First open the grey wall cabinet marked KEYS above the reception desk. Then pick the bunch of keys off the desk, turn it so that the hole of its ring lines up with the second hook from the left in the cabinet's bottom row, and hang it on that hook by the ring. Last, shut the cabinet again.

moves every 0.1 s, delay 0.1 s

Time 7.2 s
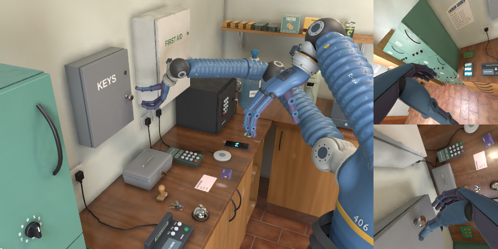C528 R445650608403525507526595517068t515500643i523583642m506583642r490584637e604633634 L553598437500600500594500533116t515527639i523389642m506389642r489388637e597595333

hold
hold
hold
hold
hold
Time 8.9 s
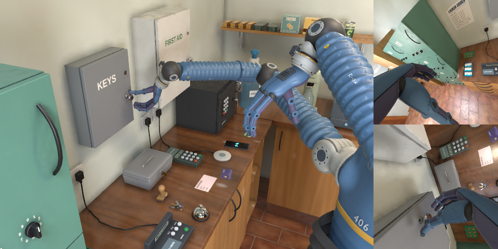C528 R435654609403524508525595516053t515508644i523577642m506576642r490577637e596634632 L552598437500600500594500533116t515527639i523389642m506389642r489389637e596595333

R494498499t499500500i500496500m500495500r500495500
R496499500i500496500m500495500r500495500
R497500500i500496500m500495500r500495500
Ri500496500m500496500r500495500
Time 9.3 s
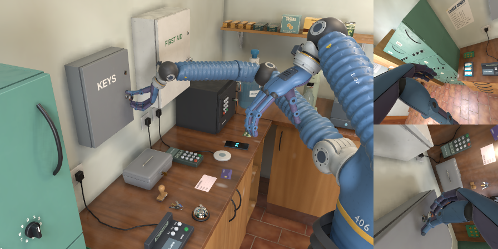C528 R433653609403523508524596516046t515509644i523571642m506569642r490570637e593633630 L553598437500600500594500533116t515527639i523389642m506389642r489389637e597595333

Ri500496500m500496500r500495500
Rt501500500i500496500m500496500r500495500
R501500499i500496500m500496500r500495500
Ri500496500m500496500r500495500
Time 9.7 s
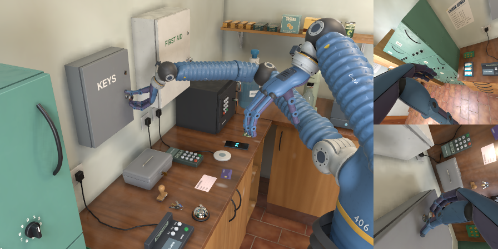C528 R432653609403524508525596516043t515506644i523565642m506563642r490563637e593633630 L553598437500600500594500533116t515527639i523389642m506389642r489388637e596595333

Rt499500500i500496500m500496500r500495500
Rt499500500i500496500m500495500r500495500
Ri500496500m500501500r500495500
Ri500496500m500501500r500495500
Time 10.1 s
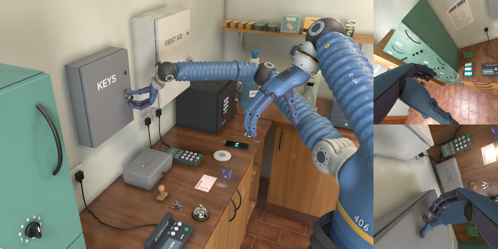C528 R432654609403524508525595516041t515504643i523561642m506560642r490556638e593633630 L553598437500600500594500533116t515527639i523389642m506389642r489388637e596595333

R504498497500502500500t500506501i500498499m500498499r500499500
R508498495500503500500t500521503i499491497m500493498
R513498490500505500500t501535502i498484493m500490496
R519499486500507500500t501538501i497482492m500489496
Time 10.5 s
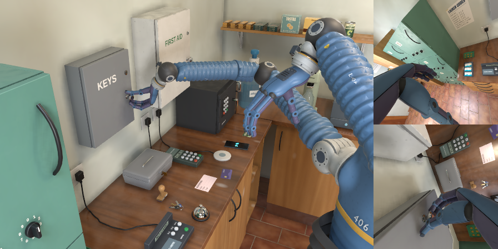C528 R433654608403524511525596515036t516508645i523560642m506559642r490555638e593632630 L552598437500600500594500533116t515527639i523389642m506389642r489389637e597595333

R525499480500510500500t500536499i497480491m500488495
R529499474500513500500t500533499r500499500
R531500468500515500500m500487494
R531500463500516501500
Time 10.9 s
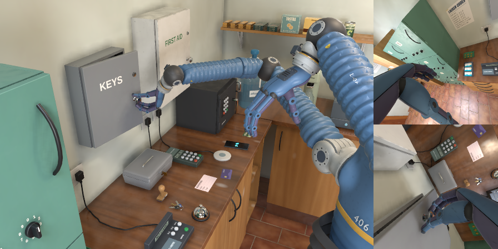C528 R444653600407524526528595511031t515514646i524560642m506560642r490555638e596626629 L553598437500600500594500533116t515527639i523389642m506389642r489388637e597595333

R528500461500517501500
R524500461500516500500
R521500460500516500500
R519500459500516500500
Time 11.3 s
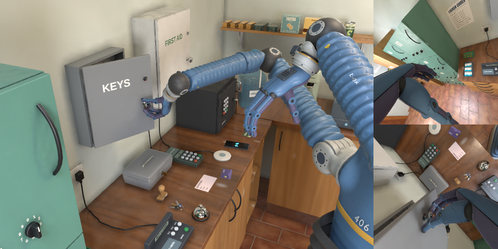C528 R455653586415524548530595504030t515514646i524560642m506560642r490554638e594613622 L553598437500600500594500533116t515527639i523389642m506389642r489389637e596595333

R516500458501516501500
R513500457501516501500t502530498
R511500456500515500500
R508500456500515500500
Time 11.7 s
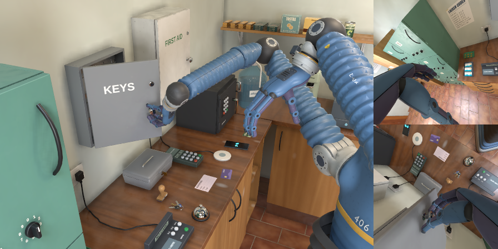C528 R461653569429524566530595497031t515513646i524559642m506560642r490554638e585598607 L553598437500600500594500533116t515527639i523389642m506389642r489389637e596595333

R505500456500516501500
R502500455500516501500t503532500i496482493m499487495e463488456
R498500455500515500500e459499461
R495500456501515500500e457506463
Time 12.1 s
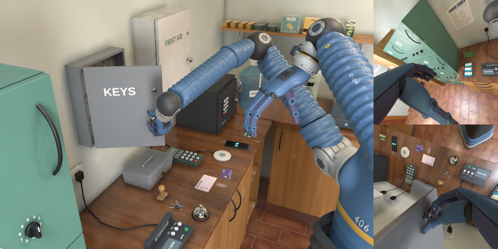C528 R463653549449525582529595489029t514515647i523559642m506559643r490554638e568588584 L553598437500600500594500533116t515527639i523389642m506389642r489389637e596595333

R492500456501516501500e457508461
R489501457501516501500t504528498i497481492m500486494e461504454
R487501459501514501500e464504454
R487500463501513501500e465513463
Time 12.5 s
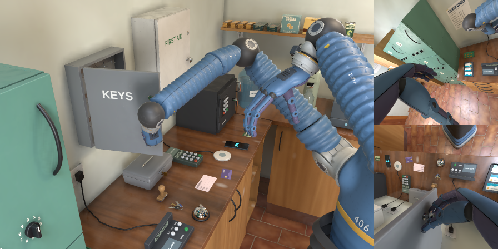C528 R460653534466524591526595484030t514514646i523558642m505559643r490554638e556589571 L553598437500600500594500533116t515527639i523389642m506389642r489388637e596595334

R489500472500510501500i497483493m500488495e472514473
R493500481500507501500e481509478
R497500489501504501500
R499500493501502501500
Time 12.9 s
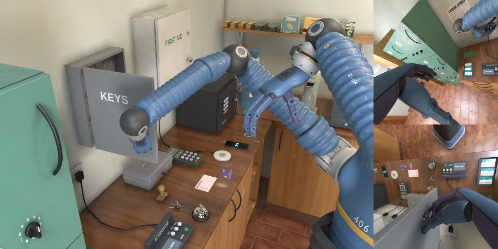C528 R455653524480525595524595480031t514512646i523558642m506559643r490554638e545593559 L552598437500600500594500533116t515527639i523389642m506389642r489389637e596595334

hold
hold
hold
R502498499500500500500t506531499i498484493m500488494
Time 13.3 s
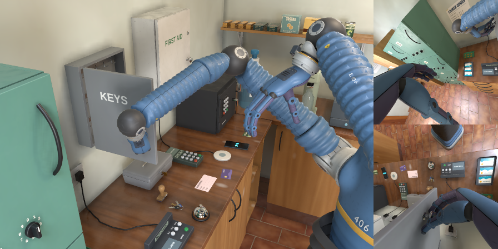C528 R455653523481525595523595480031t514512646i523558642m506559643r490554638e544593557 L553598437500600500594500533116t515527639i523389642m506389642r489389637e596595334

R502498499
hold
hold
R502498499500500500500
hold
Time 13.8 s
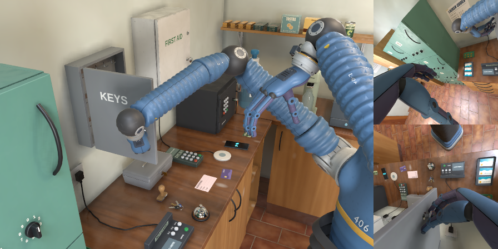C528 R455653523481526595524595479031t515512646i524558642m506559643r490554638e544593557 L553598437500600500594500533116t515527639i523389642m506389642r489388637e596595334

hold
hold
hold
R502498499500500500500
hold
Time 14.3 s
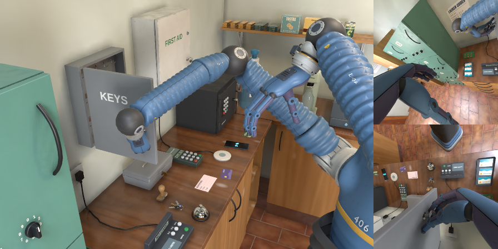C528 R455653523482526595525595478031t515513646i524559642m506560643r490554638e544593557 L553598437500600500594500533116t515527639i523389642m506389642r489389637e596595334

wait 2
Rt503517500i497489496m500492496
Rt500503500i500498499m500498499
Rt500500501i501500500m500501500r500501500
Rt500501501i500500499
Rt500501500i499500500r500502500
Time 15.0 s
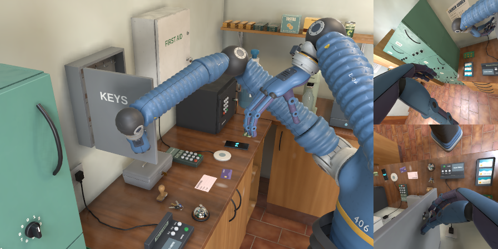C528 R455653523482526595525594478035t515511646i525561642m506562644r490555638e544593557 L553598437500600500594500533116t515527639i523389642m506389642r489388637e596595334

Rt500500499i499501500m500501500r500502500
Rt501497500i500504500m500504500r500504500
Rt501493499i500511500m500510499r500510500
Rt500491498i499514499m500511498r500511500
Rt499495498i499508500m500508499r500512500
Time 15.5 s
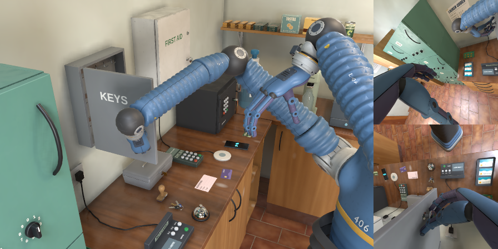C528 R455653523482526595525595479049t516505645i524569642m506569643r490563638e544593557 L553598437500600500594500533116t515527639i523389642m506389642r489389637e596595334

R502498498501500501500t499500499r500510500
R502499494502499502500t500503500r500506500
R503500488502499502500t500503500i500499500
R503499482t500503500
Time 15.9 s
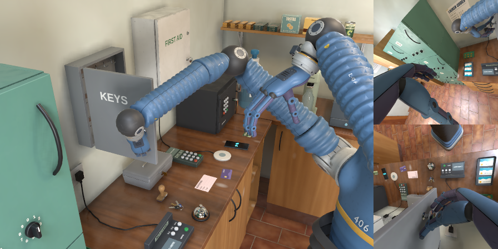C528 R455654522481524595523595480056t515503643i523575642m506574642r490575638e544592555 L553598437500600500594500533116t515527639i523389642m506389642r489389637e596595334

R505499477e490505486
R508500473t500502500e488510490
R510501474t500502500e487512492
R509500480t500502500e490510494
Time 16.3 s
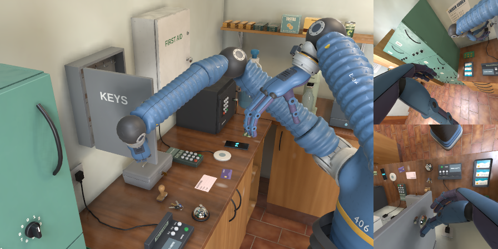C528 R457654512480524595523595481052t515507644i523574642m506574642r490575638e540595551 L553598437500600500594500533116t515527639i523389642m506389642r489389637e596595334

R507500488e492508495
hold
R503498498
hold
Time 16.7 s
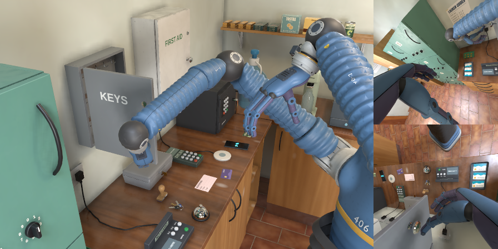C528 R458655508480524595523595481050t515509644i523574642m506574642r490575638e539596551 L553598437500600500594500533116t515527639i523389642m506389642r489388637e596595334

hold
hold
Rt499497500i499504501m500497498
Rt500487500i498515502m499485492r500488495
Rt500478499i495527501m499469470r500467477
